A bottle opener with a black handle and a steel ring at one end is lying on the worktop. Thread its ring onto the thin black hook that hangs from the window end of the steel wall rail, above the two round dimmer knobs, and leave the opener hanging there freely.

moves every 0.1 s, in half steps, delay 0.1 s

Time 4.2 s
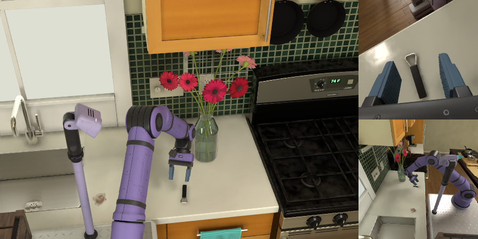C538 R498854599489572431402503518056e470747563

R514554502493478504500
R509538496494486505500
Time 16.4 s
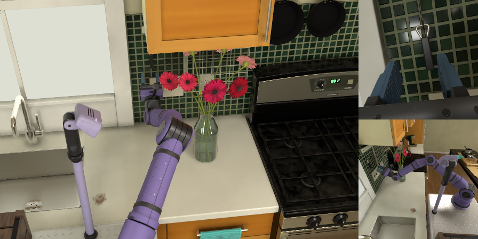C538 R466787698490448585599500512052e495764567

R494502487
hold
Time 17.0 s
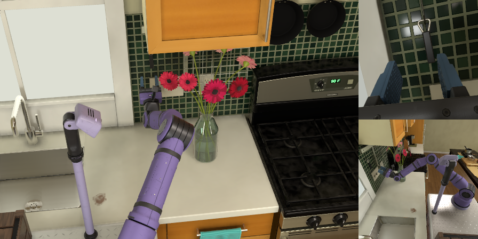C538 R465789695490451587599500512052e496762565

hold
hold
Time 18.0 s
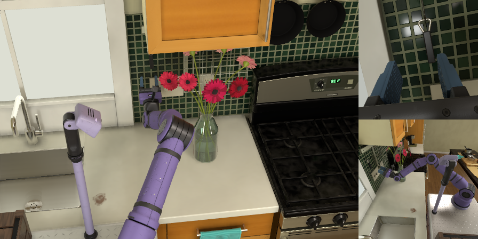C538 R465789695490451587599500512052e495762565

hold
hold
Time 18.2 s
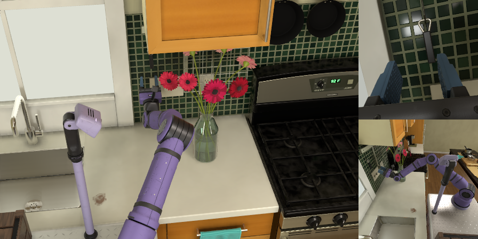C538 R465789695490451587599500512052e495762565

hold
hold
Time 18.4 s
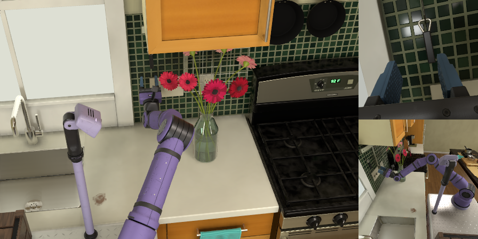C538 R465789695490451587599500512052e495762565

hold
hold
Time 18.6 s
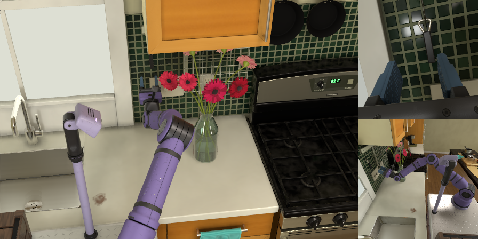C538 R465789695490451587599500512052e495762565

done
